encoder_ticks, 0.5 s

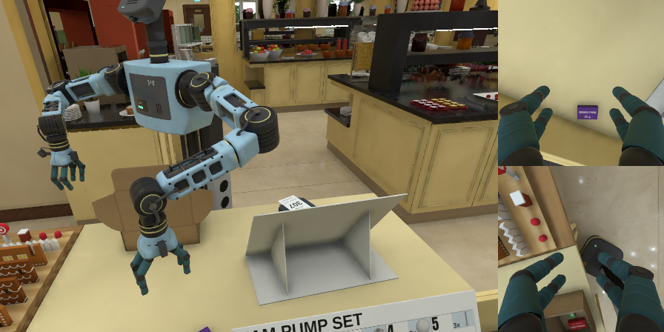R joints 64 65 -83 128 71 -84 -146, 362 -214 976, 0 0 -100, -87 -49 0, 47, tips 18 -32 131, 19 32 131, -19 31 131, -19 -31 131. L joints 56 74 -74 99 79 -75 6, 438 395 945, 0 -1 -100, -95 32 0, 89, tips 18 52 132, 19 -52 132, -19 -52 132, -19 53 132. Torso joints 811. Base. Camera 737 895 1491, -72 -55 -44, -60 80 -3
2777,2783,1103,3501,2856,1096,391,47,18,-32,131,19,32,131,-19,31,131,-19,-31,131,2687,2894,1209,3169,2948,1197,2114,89,18,52,132,19,-52,132,-19,-52,132,-19,53,132,811,0,0,2048

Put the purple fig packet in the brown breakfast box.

2777,2783,1103,3502,2856,1095,391,47,18,-32,132,19,32,132,-19,31,131,-19,-31,131,2653,2854,1222,2893,3000,1254,1867,90,18,53,131,19,-54,131,-19,-53,131,-19,53,131,811,0,0,2048
